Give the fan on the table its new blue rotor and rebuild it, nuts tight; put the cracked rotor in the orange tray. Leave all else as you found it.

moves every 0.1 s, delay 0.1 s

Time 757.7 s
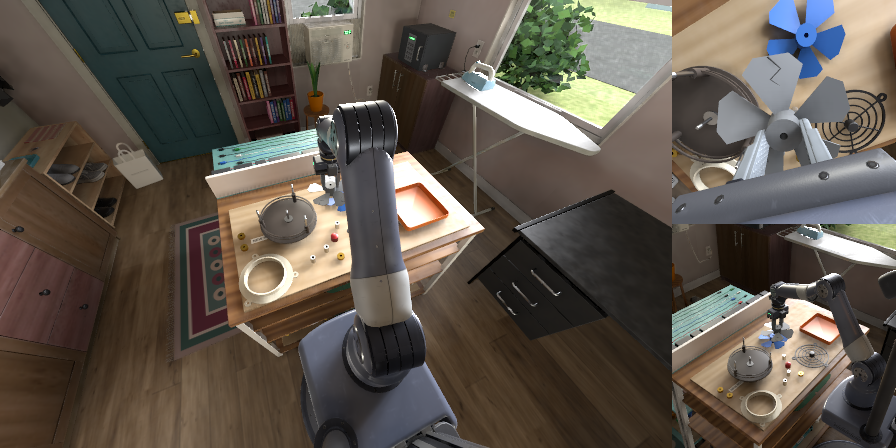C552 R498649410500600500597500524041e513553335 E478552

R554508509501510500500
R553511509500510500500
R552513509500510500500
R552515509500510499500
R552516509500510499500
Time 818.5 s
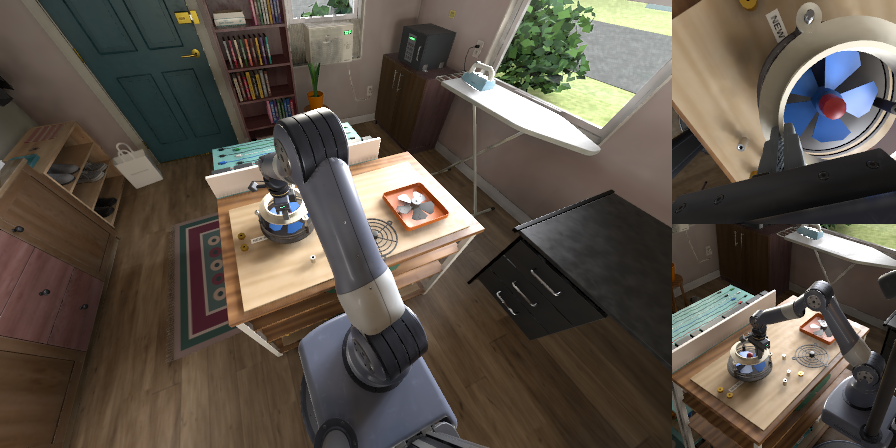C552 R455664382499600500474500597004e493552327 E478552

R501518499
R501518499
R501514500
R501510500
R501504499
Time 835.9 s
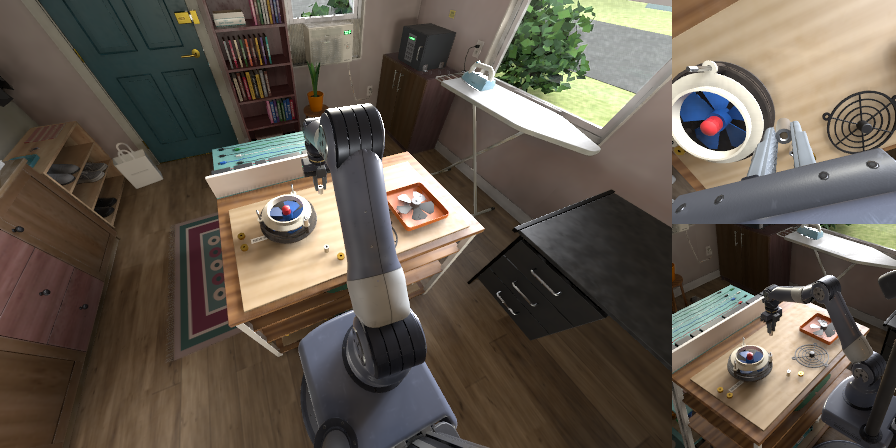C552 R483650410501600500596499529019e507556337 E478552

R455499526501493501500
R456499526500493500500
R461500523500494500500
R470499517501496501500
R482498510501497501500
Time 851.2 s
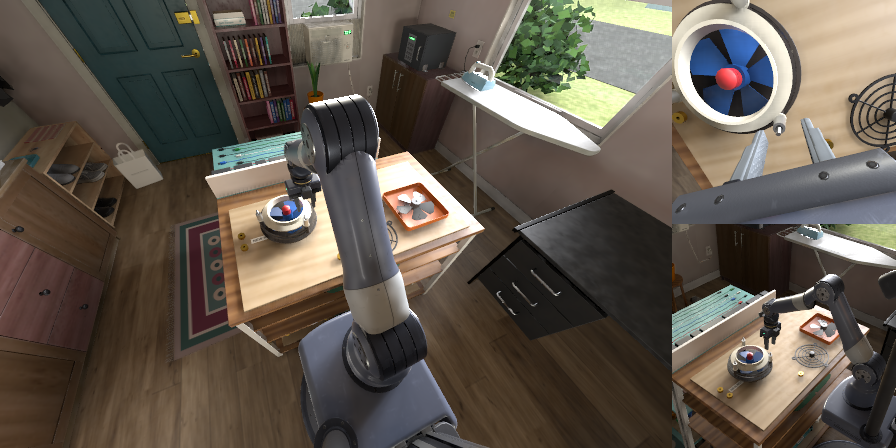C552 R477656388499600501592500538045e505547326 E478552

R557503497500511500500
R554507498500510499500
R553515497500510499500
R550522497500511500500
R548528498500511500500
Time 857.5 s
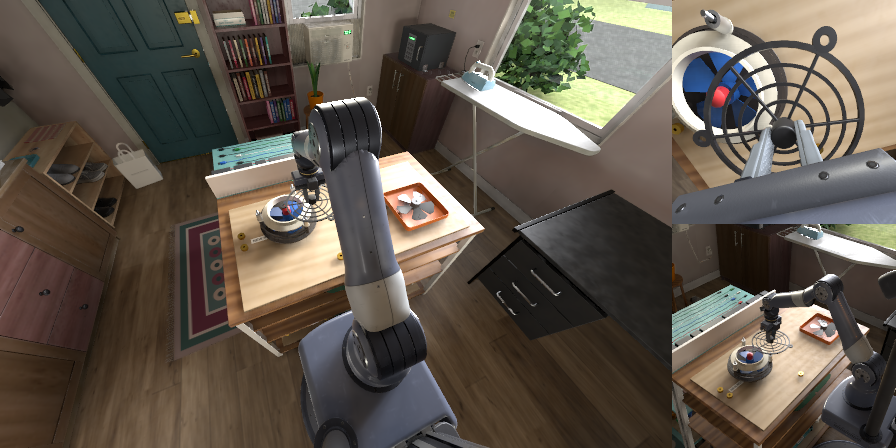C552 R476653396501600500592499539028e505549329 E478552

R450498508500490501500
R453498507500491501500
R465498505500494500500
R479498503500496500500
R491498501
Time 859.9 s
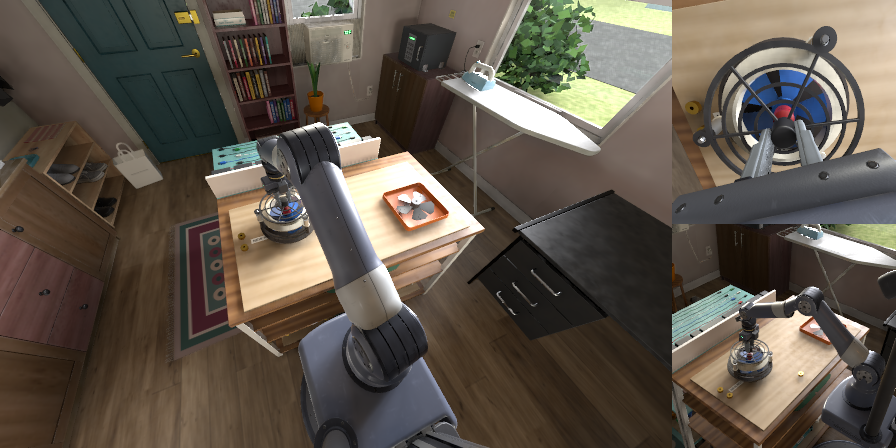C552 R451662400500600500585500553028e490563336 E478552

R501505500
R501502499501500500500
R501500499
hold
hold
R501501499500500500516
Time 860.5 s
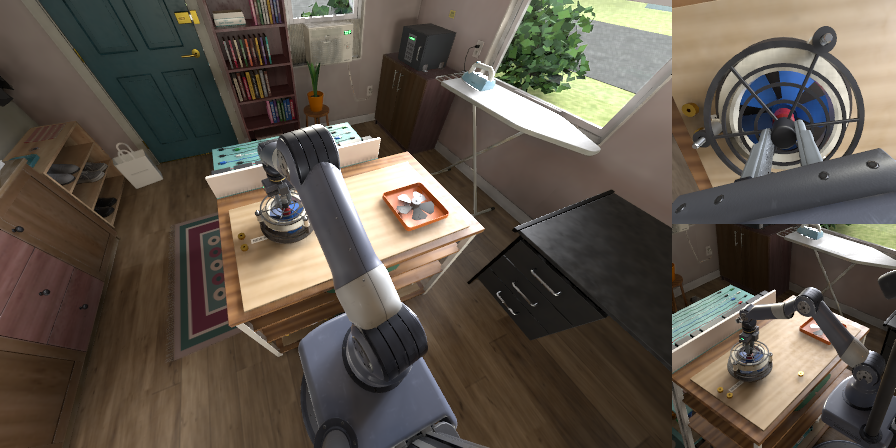C552 R451664400500600501585500553028e490564337 E478552

hold
hold
hold
R501495499
R501489499
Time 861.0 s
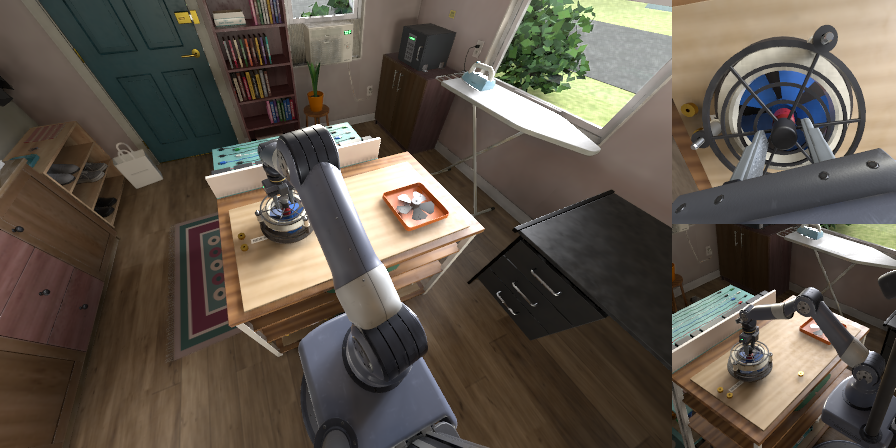C552 R451664400500600500585500553044e490564337 E478552

R497484497500499500500
R491480492500498500500
R480482485500495500500
R469490476500493500500
R462496472500491500500
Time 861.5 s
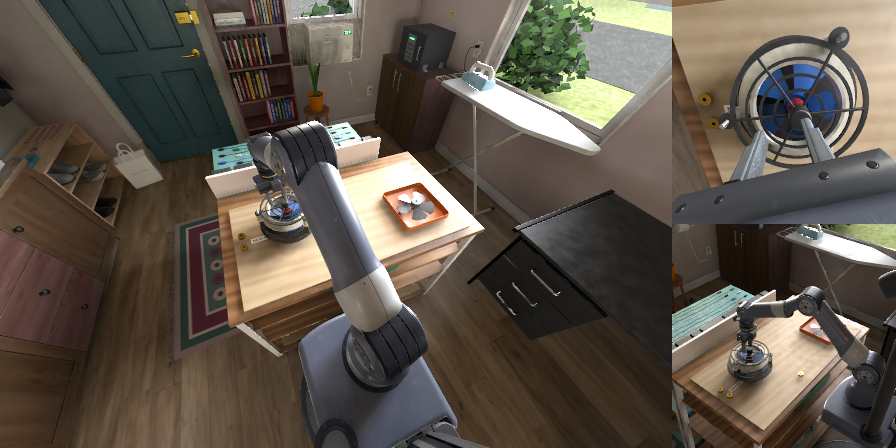C552 R444656395500600500582500558044e488561333 E478552

R460498470500491501500
R459499468500491501500
R459499468500490500500
R459500469500490500500
R462502471500491500500
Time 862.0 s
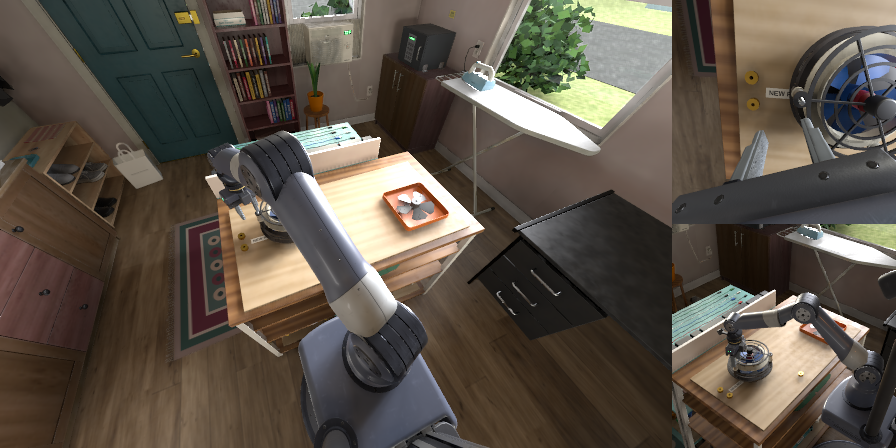C552 R422656378500600501570499571044e478561325 E478552

R470509476500493501500
R480519484500495501500
R489527491
R497533497500499500500
R501537499
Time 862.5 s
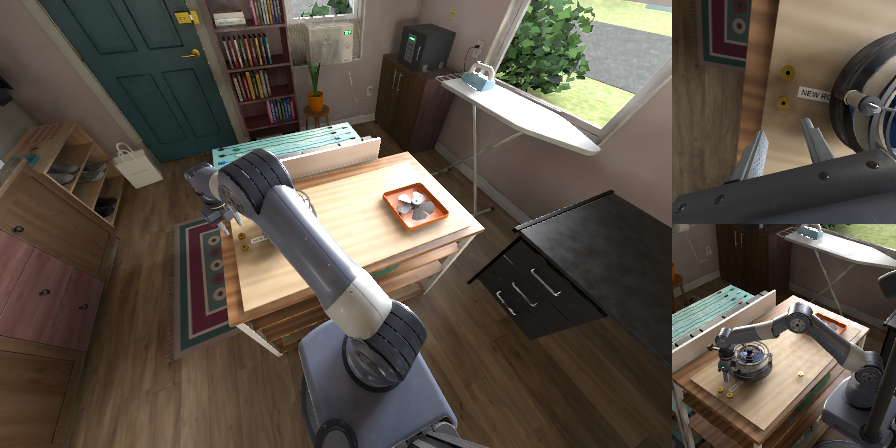C552 R409666369500600501563500578044e469567322 E478552

R501538499
R501537499
R501534500
R502528500
R502519500
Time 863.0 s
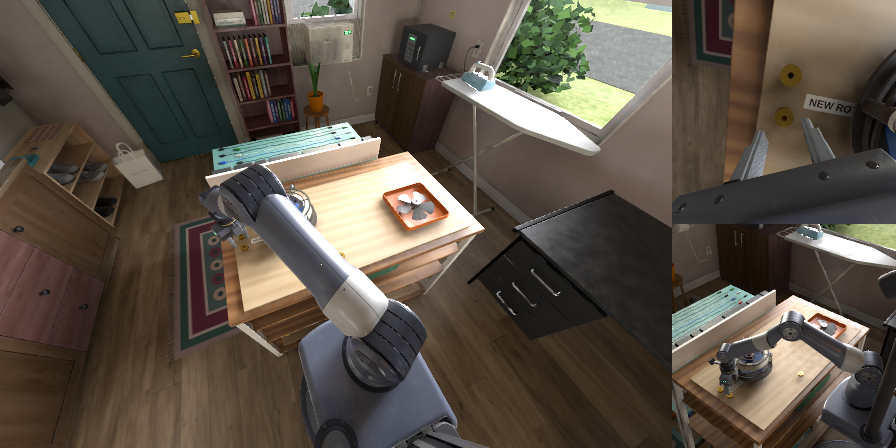C552 R409686369500600501562499578044e464578325 E478552

R501509500
R501502500
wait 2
R501499499
R501501499
R500504500
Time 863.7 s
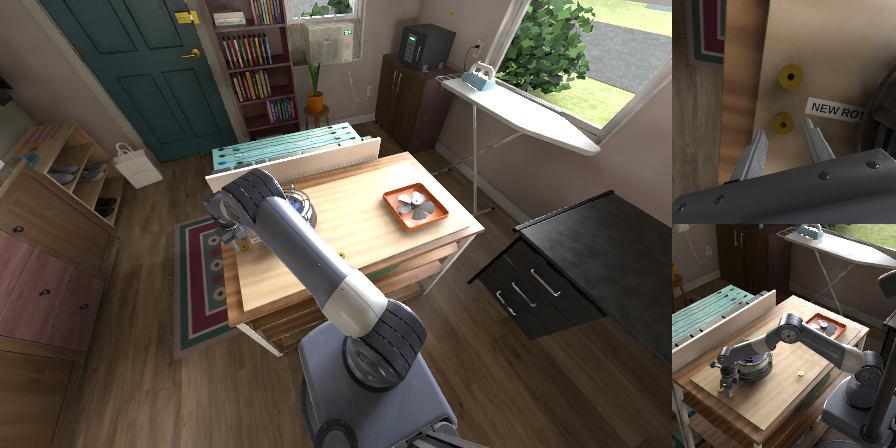C552 R409690369500600501563500578044e463581326 E478552

R500509500
R501513500
R501513500
R501509500
R501505499
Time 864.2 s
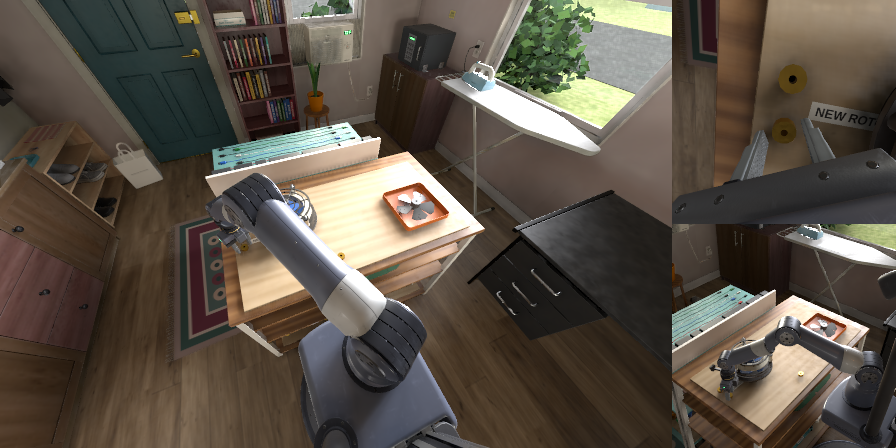C552 R409696369500600501562500578044e462585327 E478552

hold
hold
R501499500500500500492
hold
R501499500500500500492
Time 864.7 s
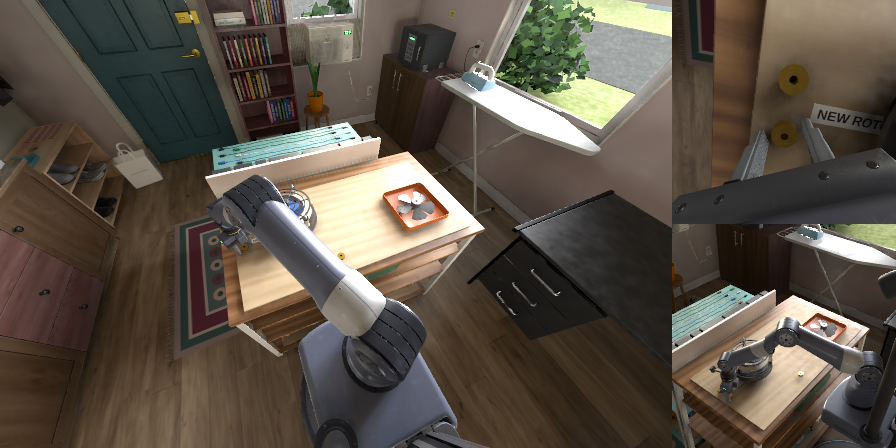C552 R409697369500600501563500578044e461586328 E478552

R501499499500500501492
R502499499500500501492
hold
R501499500500500500492
R501499500500500500492
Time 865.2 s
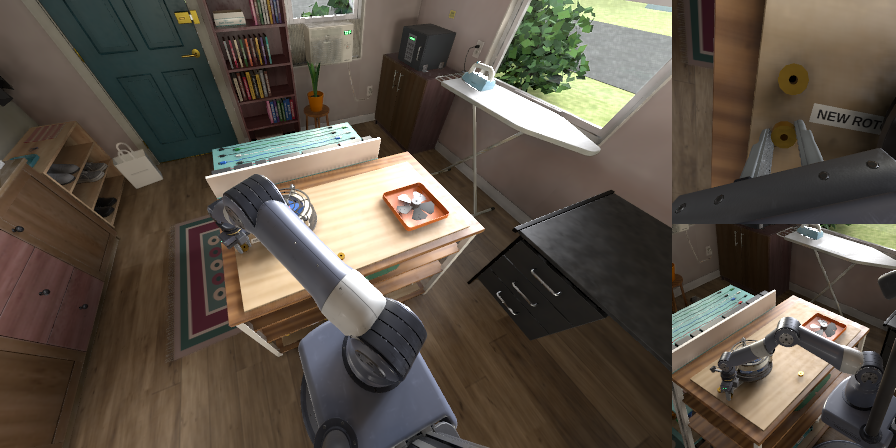C552 R409697369499600500562500578029e462585328 E478552

hold
R501499500500500500500
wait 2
R501492499
R501484499
R501474500
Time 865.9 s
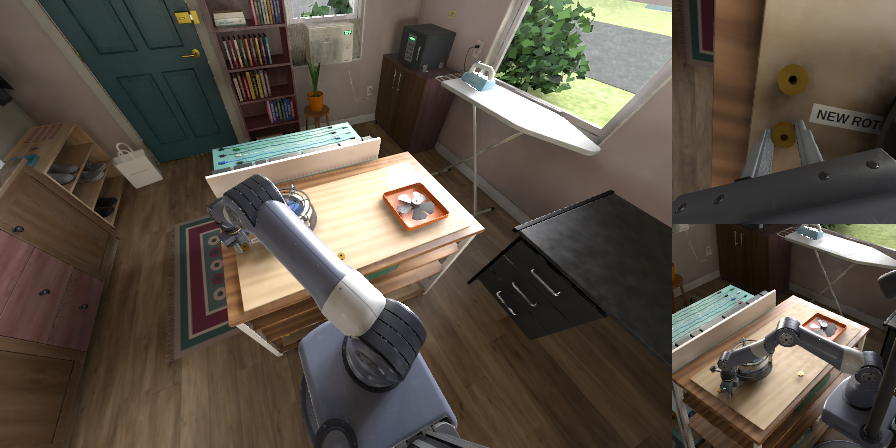C552 R409696369500600500562500578029e462585327 E478552

R501468500
R501465500
R501464499
R501464499
R501465499
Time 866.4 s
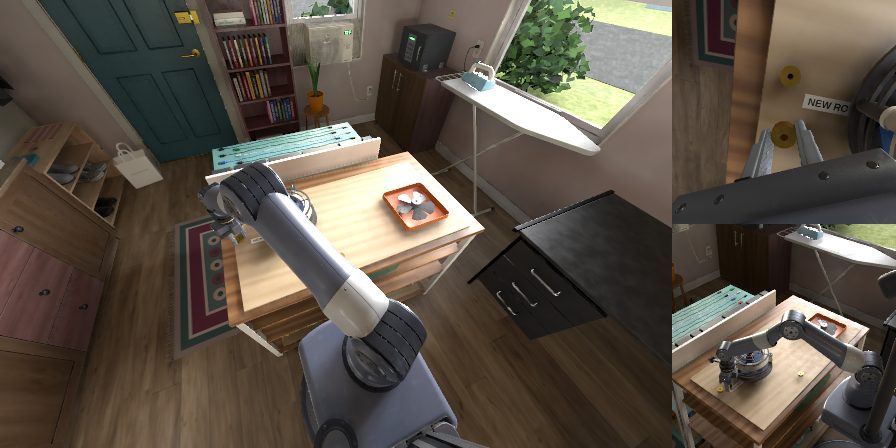C552 R409680369499600500562500578029e465575325 E478552

R501465499
R501465500
R502466500500498500500
R503469501500494500500
R505476504500484500500
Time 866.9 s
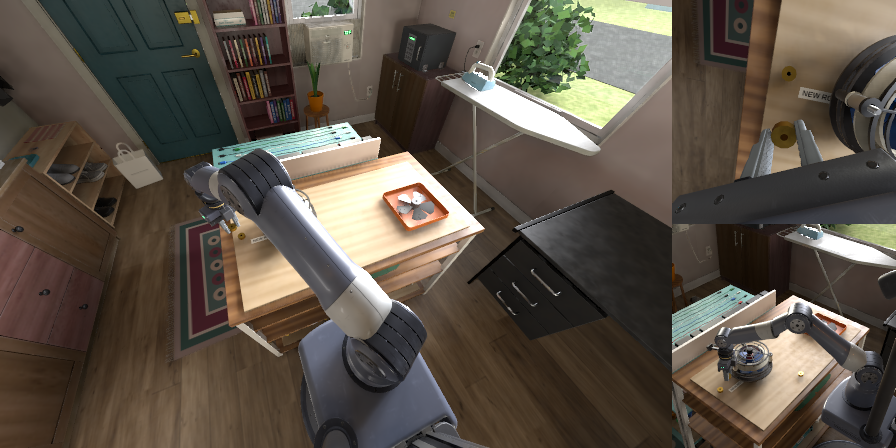C552 R409662369500600500562500579029e469566321 E478552

R508484507500471500500
R511493510500460500500
R512497512500453500500
R513499513500449500500
R513499513500448500500
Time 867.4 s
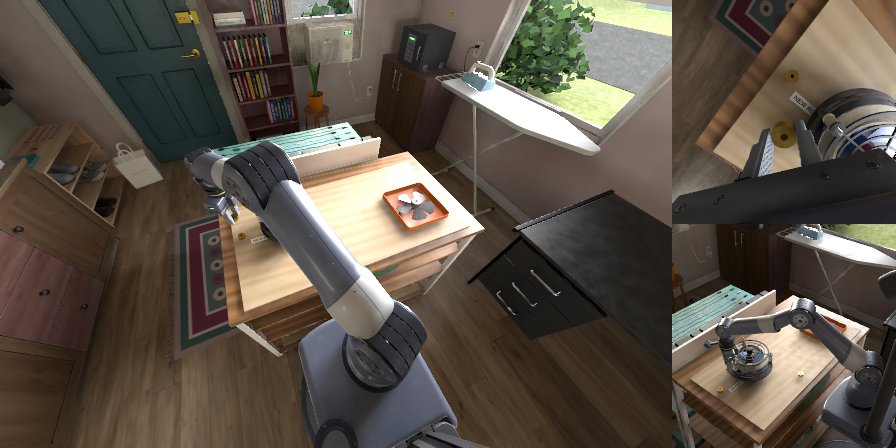C552 R413654373500600500508500600029e473564322 E478552

R513499512500449500500
R513499512500448500500
R513499512500449501500
R513499513500448501500
R513499513501449500500
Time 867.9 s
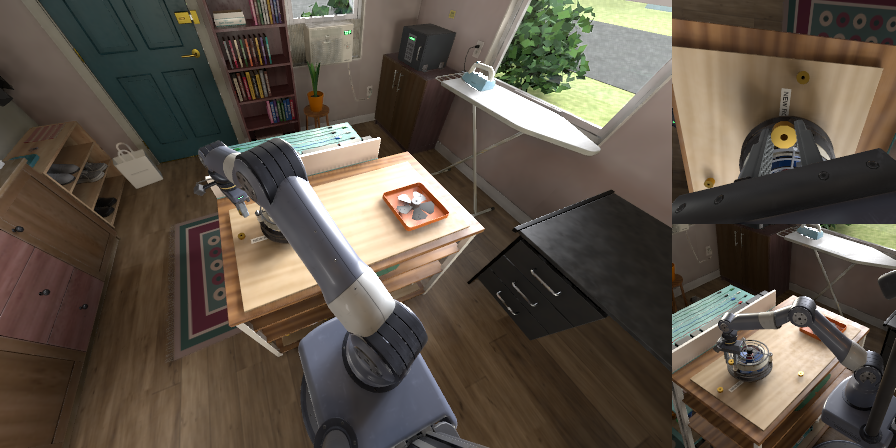C552 R419655381500600499422500563029e475565326 E478552

R512499512501449500500
R512498512500450500500
R512498511500455500500
R509498508500466501500
R506499505500478501500
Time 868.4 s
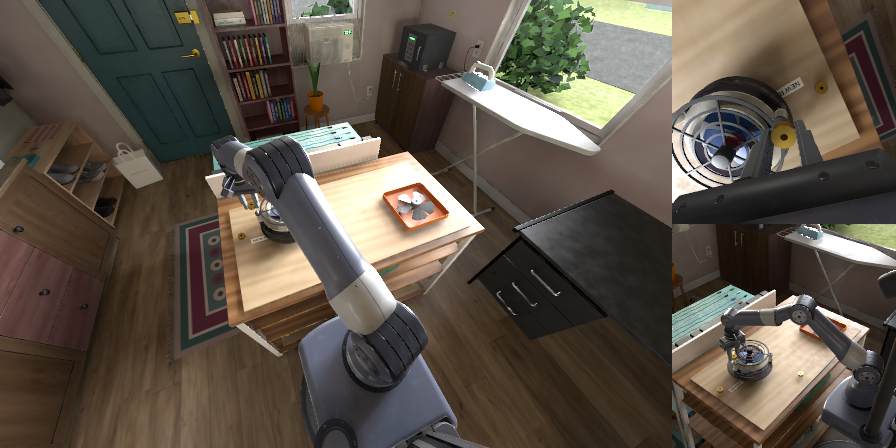C552 R425655388501600500403501476029e478566329 E478552

R503499502500489500500
hold
hold
hold
R502501499
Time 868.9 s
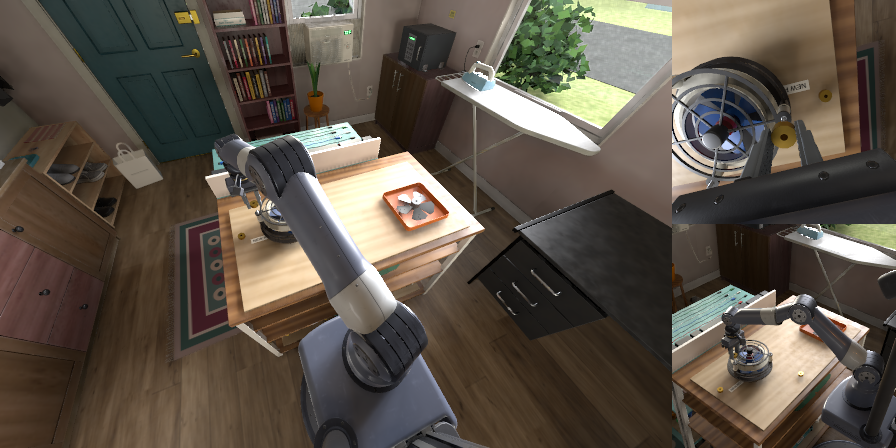C552 R426655389500600500410500456029e479566330 E478552

R502505499
R502509499501500501500
R501511499
R501511499500500500500
R501512500
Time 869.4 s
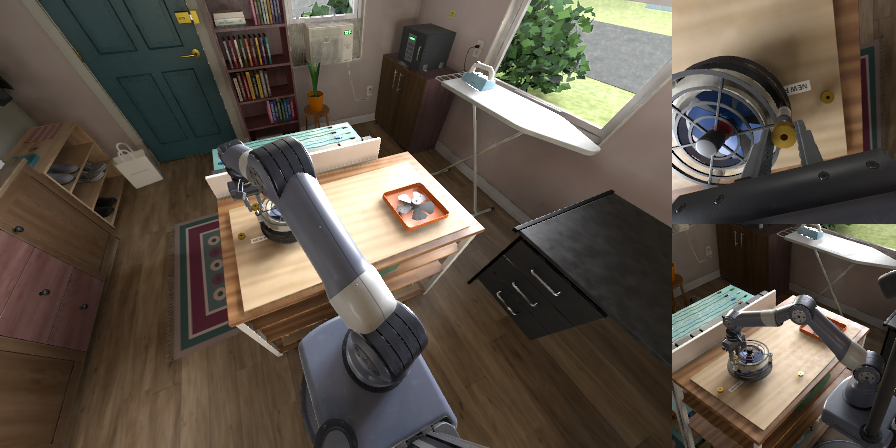C552 R426659389500600500410500456029e478566331 E478552

R501510500
R501506499
R502502499
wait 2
R502501499500505500500
R502501499500513500500
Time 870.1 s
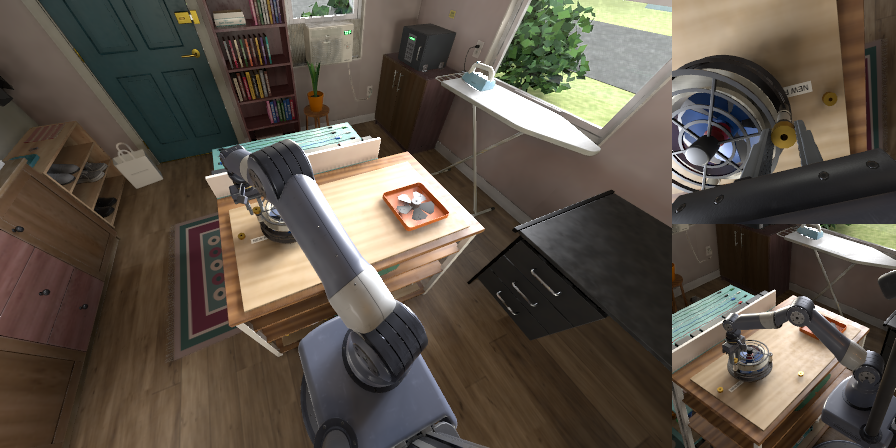C552 R426663389500600500410500456029e477569332 E478552

R502501499500525500500
R502501499500537500500
R502501499500547500500
R502501499500553500500
R502501499500555500500
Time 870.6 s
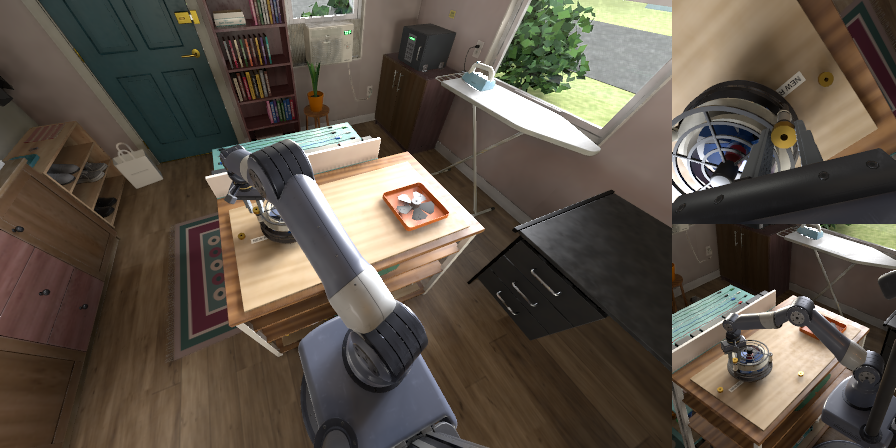C552 R426663389500600500400500508029e477569332 E478552

R502501499500555500500
R502501499500556500500
R502501499500556500500
R502501499500556500500
R502501499500555500500
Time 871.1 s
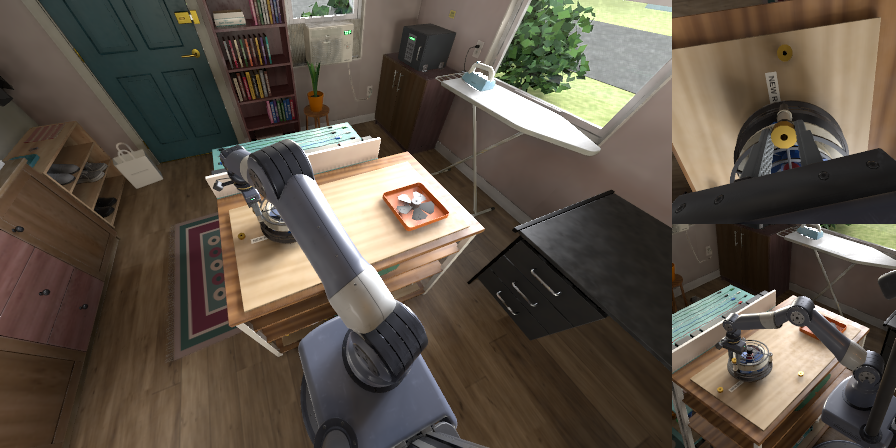C552 R426663389500600500456499590029e477568332 E478552

R502501499500555500500
R502501499499555500500
R502501499499556500500
R502501499500557500500
R502501499500555500500
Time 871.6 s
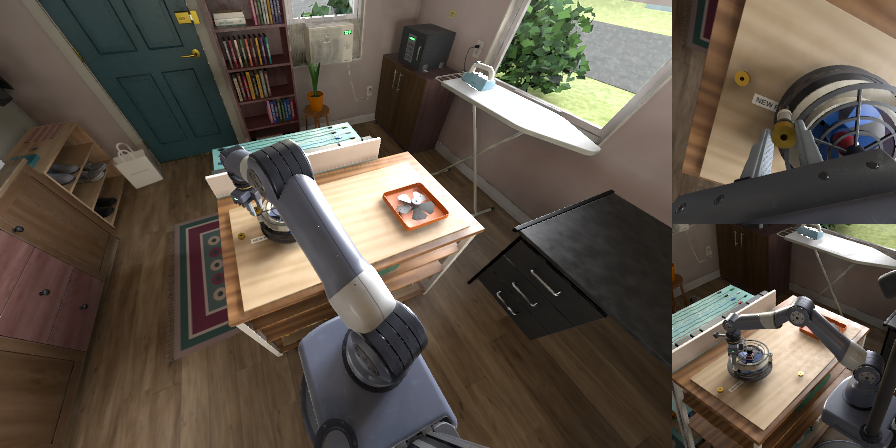C552 R426663389500600501554500584029e477569332 E478552

R502501499499556500500
R502501499499556500500
R502501499500556500500
R502501499500556500500
R502501499500555500500
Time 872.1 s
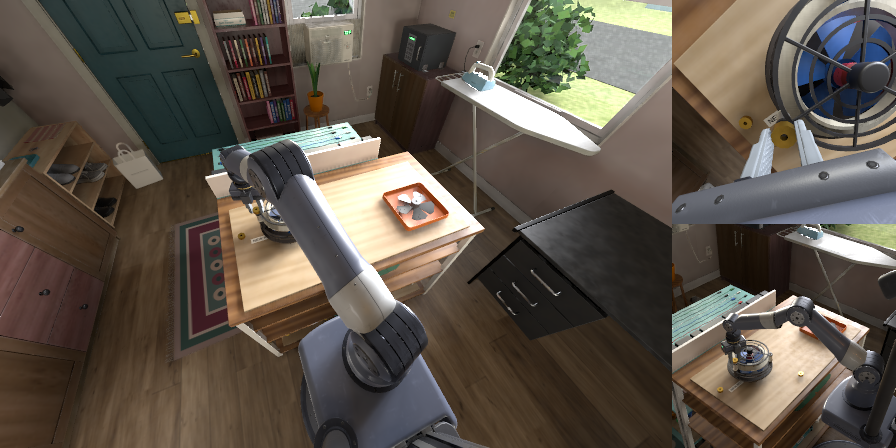C552 R426663389500600501600500507029e477569332 E478552

R502501499500556500500
R502501499500555500500
R502501499500555500500
R502501499500556500500
R502501499500555500500
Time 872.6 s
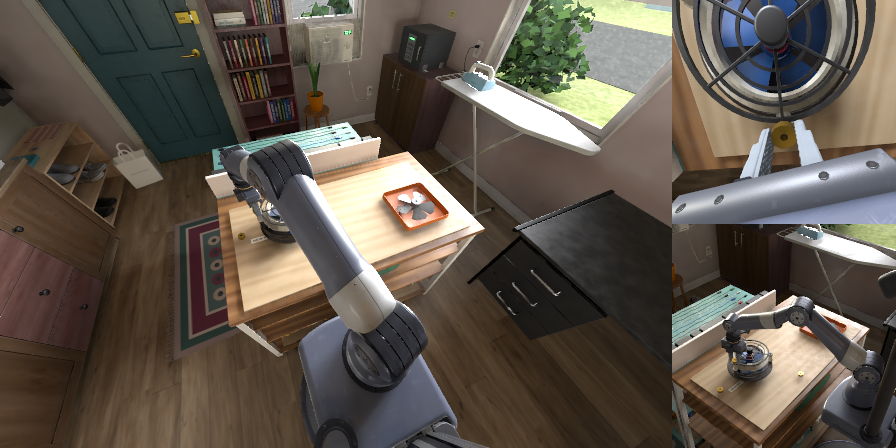C552 R426663389500600501548500412029e477569332 E478552

R502501499500555500500
R502501499500554500500
R502501499500549500500
R502501499500531500500
hold
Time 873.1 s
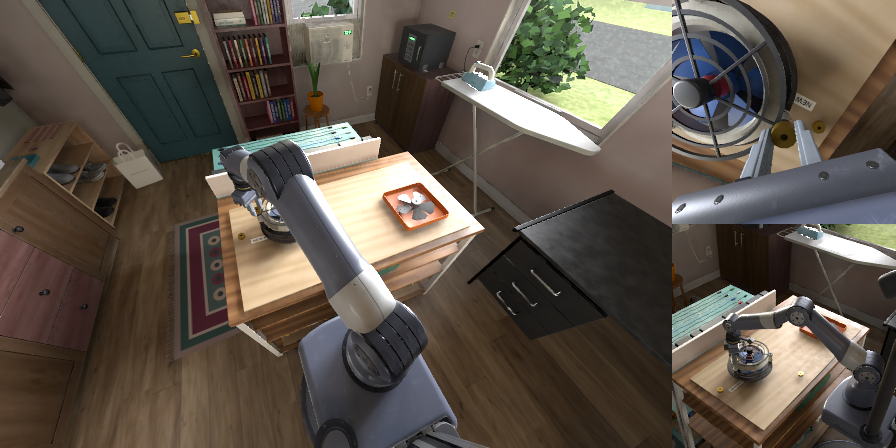C552 R426663389500600500454500411029e477569332 E478552

hold
hold
R502501499500501500510
hold
hold
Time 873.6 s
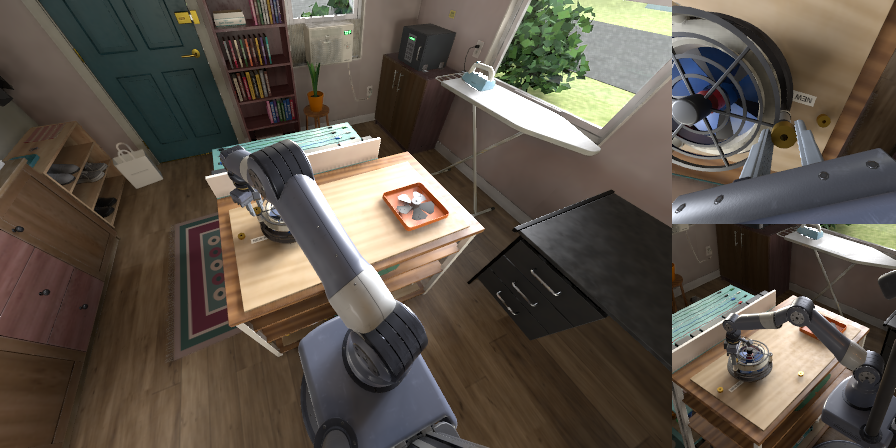C552 R426663389500600500444500417034e477569332 E478552

hold
R501499499500488500500
R501499499500467500500
R501499500500452501500
R501499500500447501500
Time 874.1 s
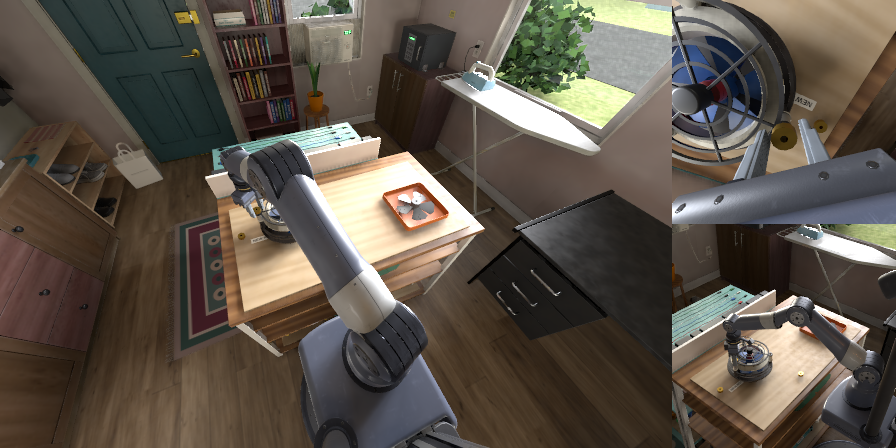C552 R426664389500600500464500407039e477569332 E478552

R501499500500445500500
R501499499500445500500
R501499499500445500500
R501499499500444500500
R501499500500444500500
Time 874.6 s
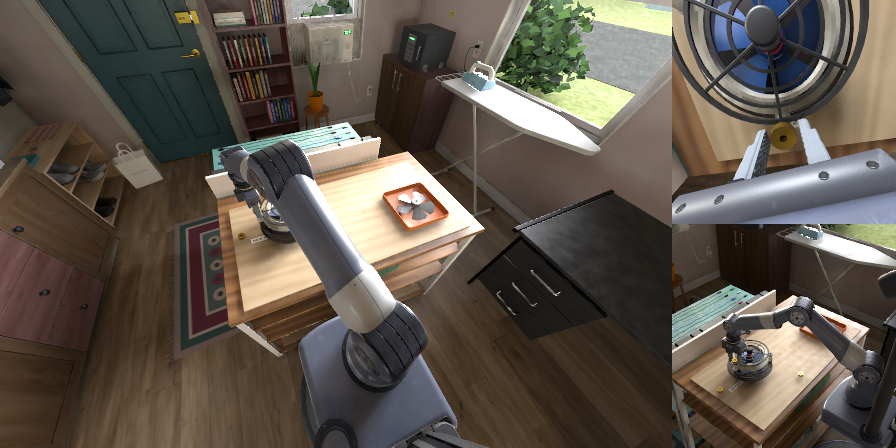C552 R426664389500600500561500421039e477569332 E478552

R501499500500445501500
R502499499500445501500
R502498499500445500500
R501499500500444500500
R501499499500445500500
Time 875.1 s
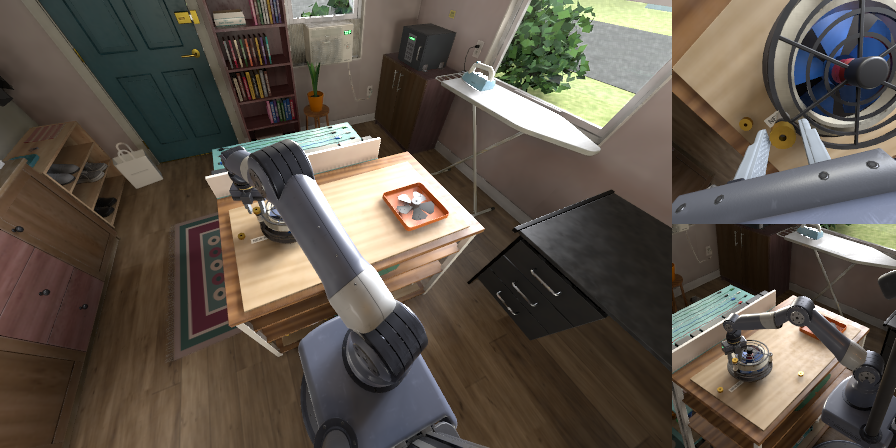C552 R426663389500600500599500513039e477569332 E478552

R501499499500445500500
R501499499500445500500
R501499500500445500500
R501499500500444501500
R501499499500444501500
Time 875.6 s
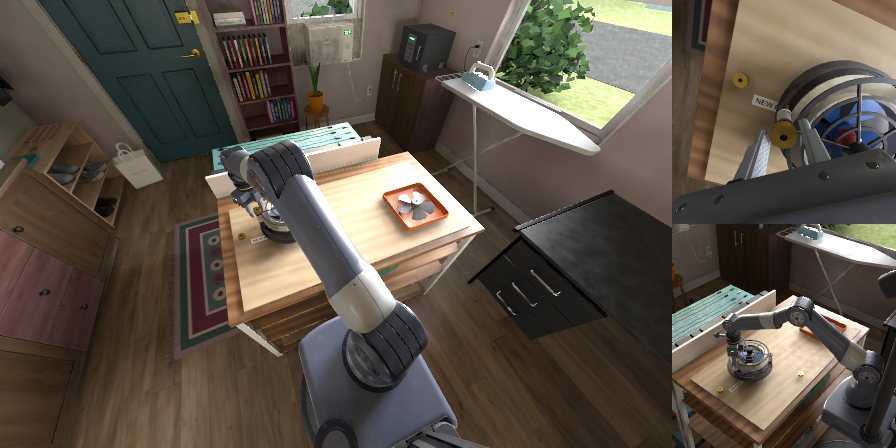C552 R426664389500600500541500591039e477569332 E478552

R502499499500445500500
R501499499501445500500
R501499500500445501500
R501499499500444500500
R502499500500445500500
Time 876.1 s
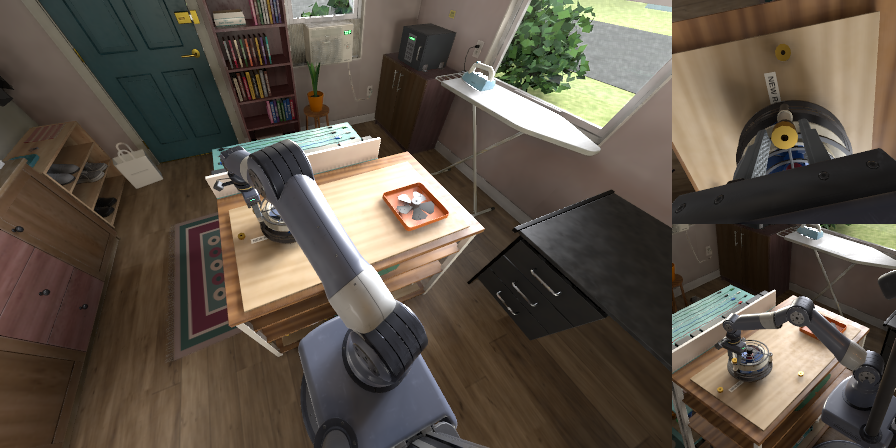C552 R426664389500600500450500587039e477569332 E478552

R501499499500445500500
R501499500500446501500
R501499499500445501500
R502499499501446500500
R501499499501458500500
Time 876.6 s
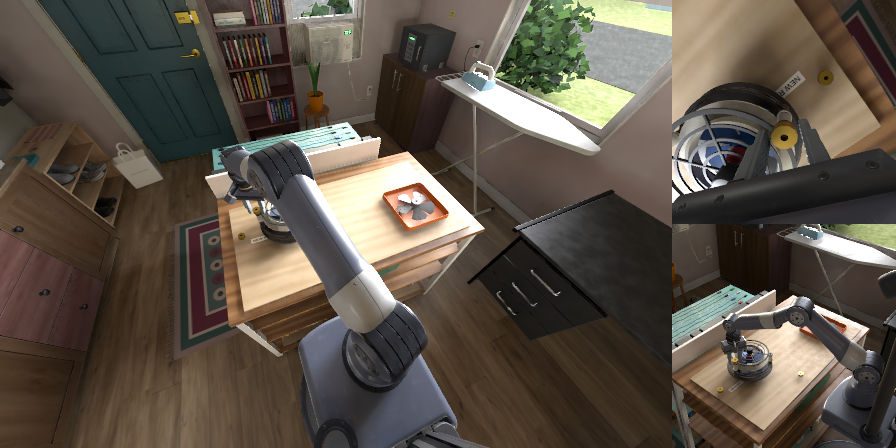C552 R426663389500600500400500492039e477569332 E478552

R501499499500481500500
R501499500
hold
R501499499500500501500
hold
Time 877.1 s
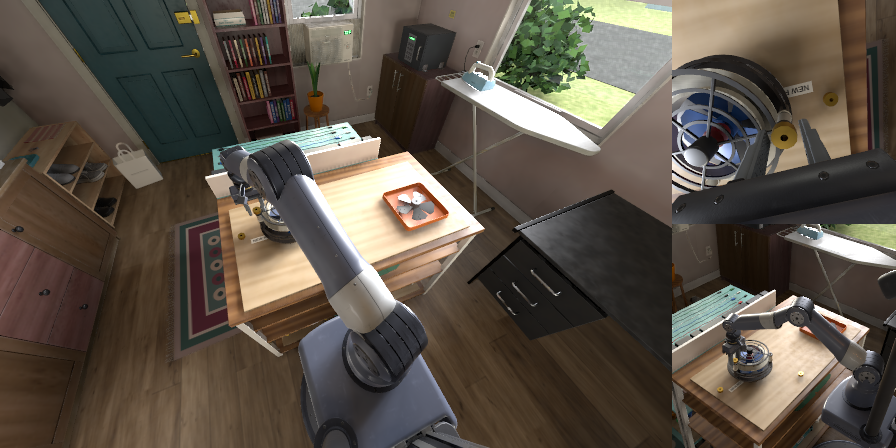C552 R426663389500600500410500456039e477569332 E478552

hold
R501499500500500500492
hold
R502499499500500500492
R502499499500500500492
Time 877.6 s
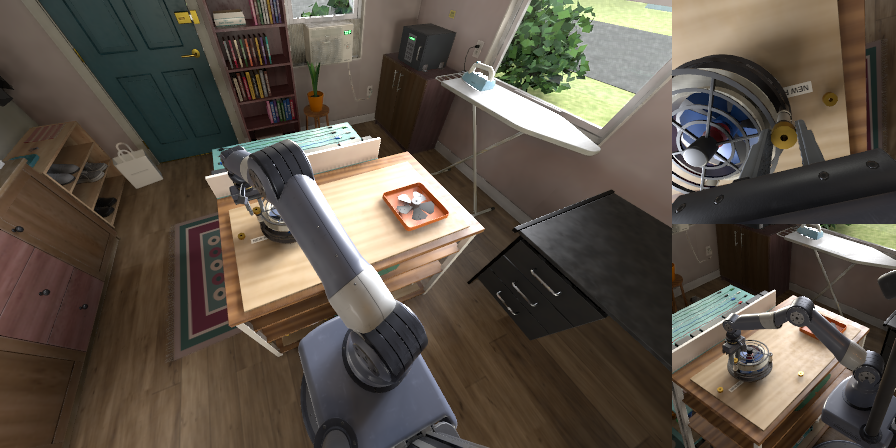C552 R426664389500600500410500456031e477569332 E478552

hold
R502499500500500500492
R502499500500512500500
R501499500500533500500
R502499500500548500500
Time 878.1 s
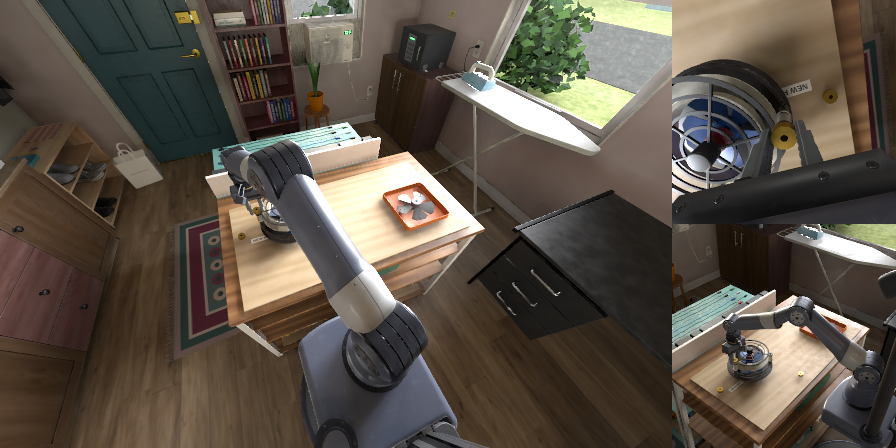C552 R426664389500600500405500468029e477569332 E478552

R502499500500553500500
R502499500500555500500
R502499500500555500500
R502499500500555500500
R502499500500556500500
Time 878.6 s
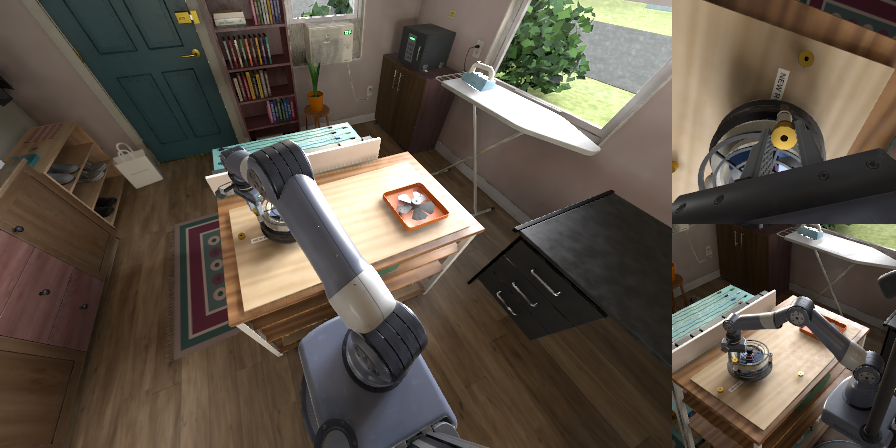C552 R426664389500600500422499563029e477569332 E478552

R502499499500555500500
R502499499499556500500
R502499499499555500500
R503499499499555500500
R503499499499555500500
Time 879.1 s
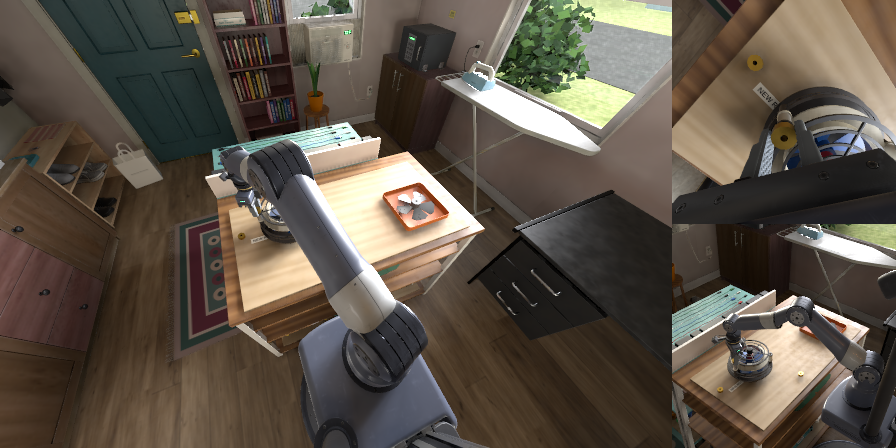C552 R426664389500600501504499600029e477569332 E478552

R503499499499556500500
R502499499499556500500
R502499499499555500500
R502499499499555500500
R502499499499555500500
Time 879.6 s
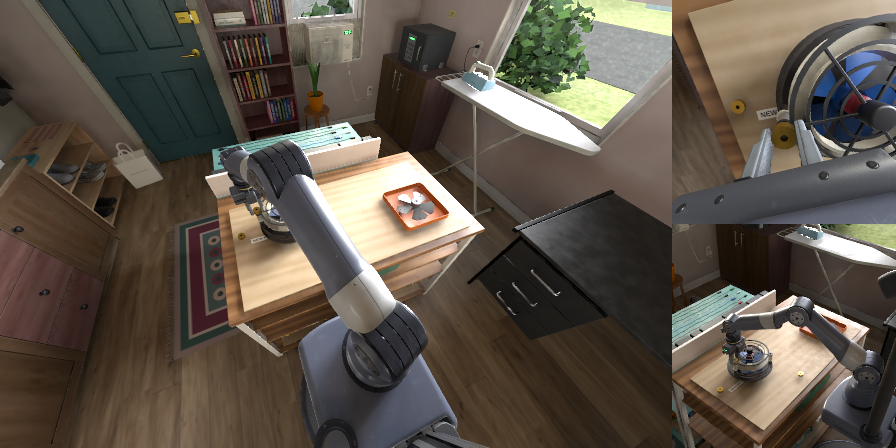C552 R426664389500600501593500538029e477569332 E478552

R502499498500555500500
R502499498500554500500
R502499498500556500500
R502499499500555500500
R502499499500556500500
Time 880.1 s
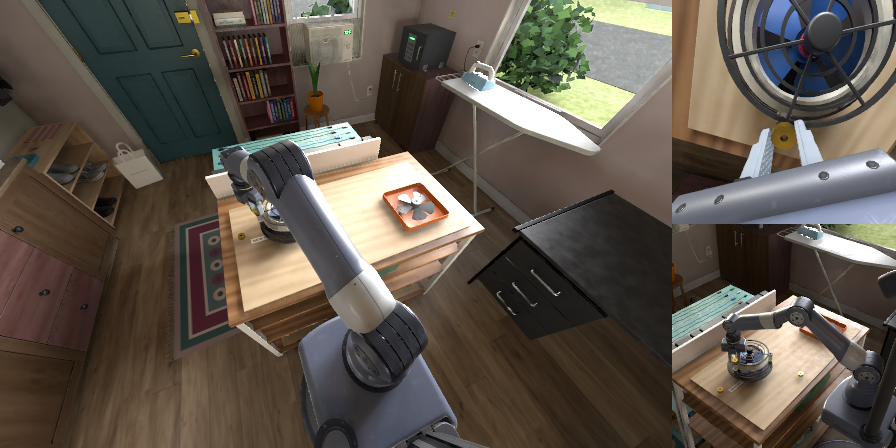C552 R426664389500600500580500440029e477569332 E478552

R501499499500555500500
R501499499500555500500
R501499499500556500500
R501499499500555500500
R501499499500553500500
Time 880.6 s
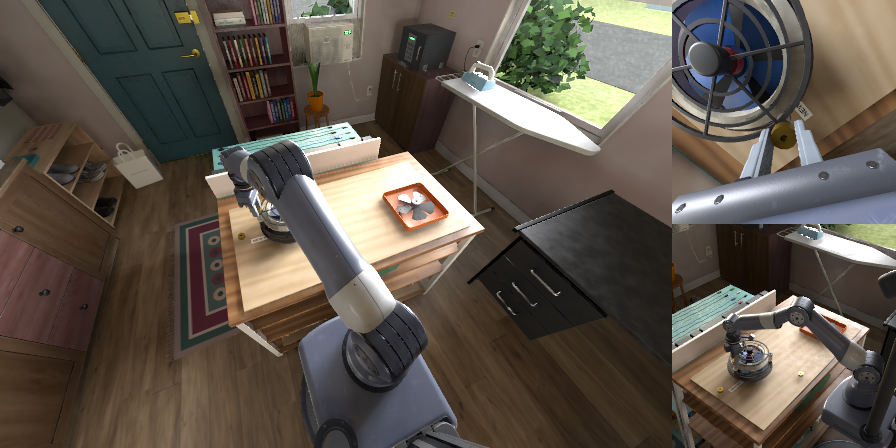C552 R426664389500600500488500401029e477569332 E478552

R501499499500540500500
R501499499500519500500
R501499499500505500500
hold
hold
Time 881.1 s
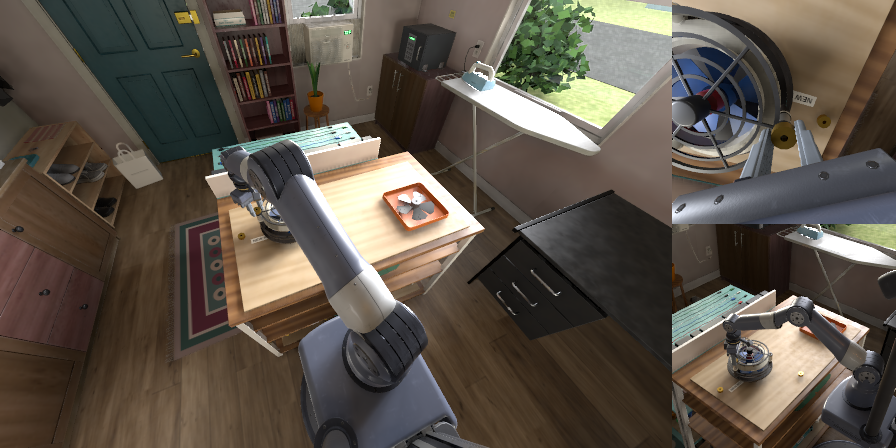C552 R426664389500600500444500417029e477569332 E478552

R501499499500500500510
hold
hold
hold
R502499500500488500500
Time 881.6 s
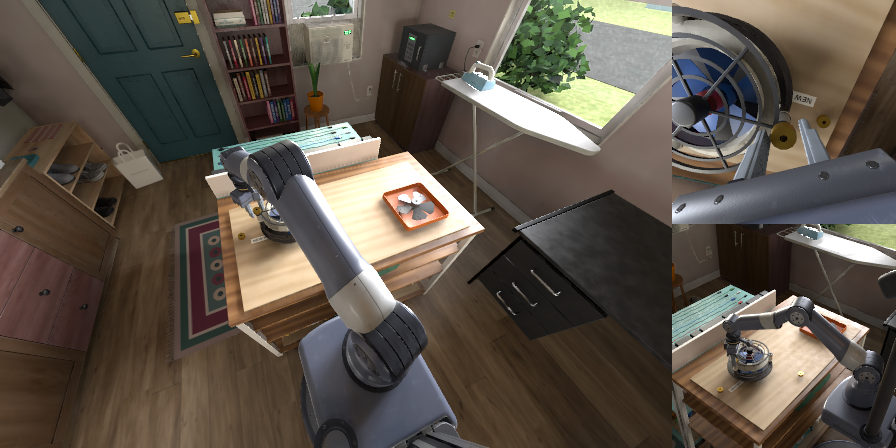C552 R426664389500600500444500417039e477569332 E478552

R502499500500467500500
R501499500500453501500
R501499500500446501500
R501499499500445500500
R501499499500444500500
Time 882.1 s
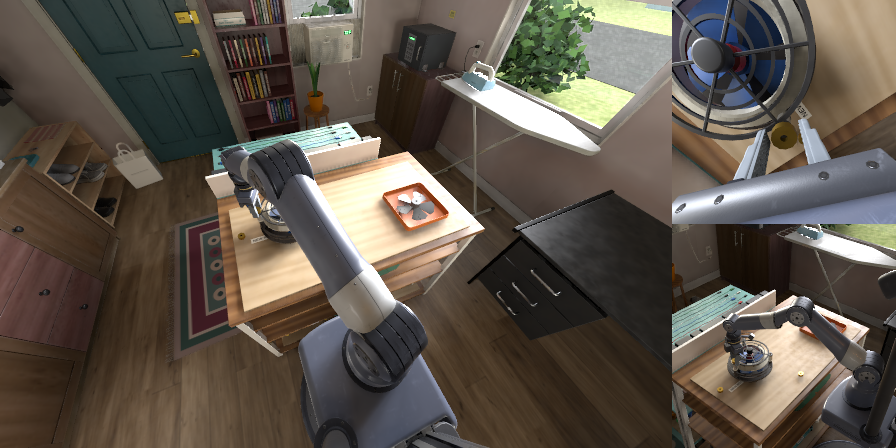C552 R426664389500600500503500400039e477569332 E478552

R501499499500445500500
R502499500500445501500
R501499500500445501500
R501499500500444500500
R501499499500445500500
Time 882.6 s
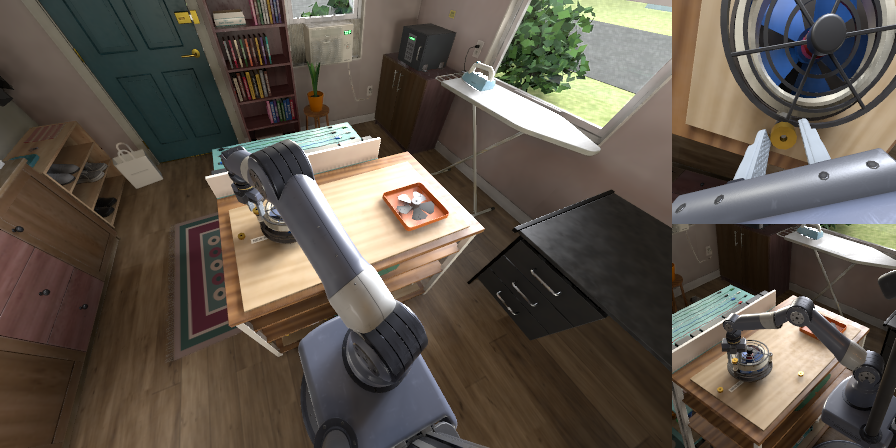C552 R426664389500600500592500462039e477569332 E478552

R501499499500445500500
R501499499500446500500
R501499499500445501500
R502499500500445501500
R502499500501445500500
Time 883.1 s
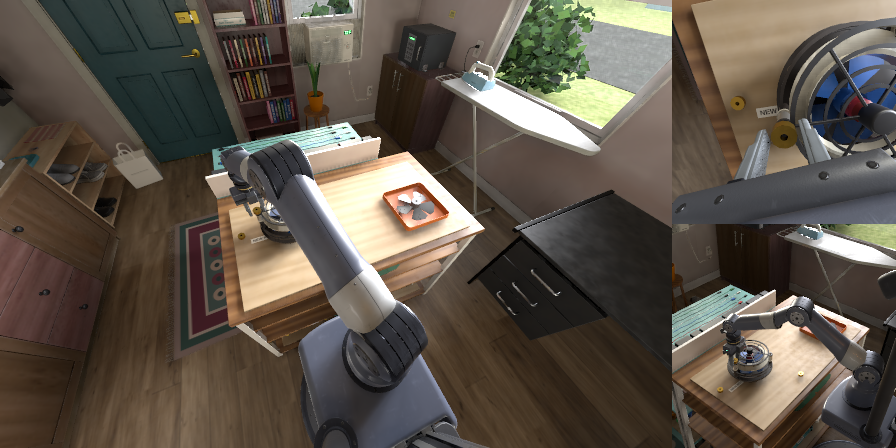C552 R426664389500600500580500560039e477569332 E478552

R501499499501445500500
R501499499500445500500
R501499500500445500500
R501499500500445500500
R501499499500445500500
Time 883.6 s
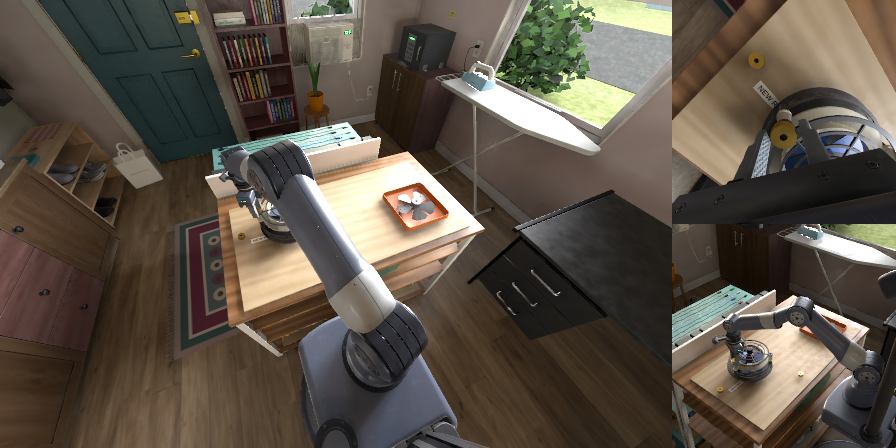C552 R426664389500600500490500599039e477569332 E478552

R501499499500445500500
R501499499500446500500
R501499499500445501500
R501499499500445501500
R502499500500444500500
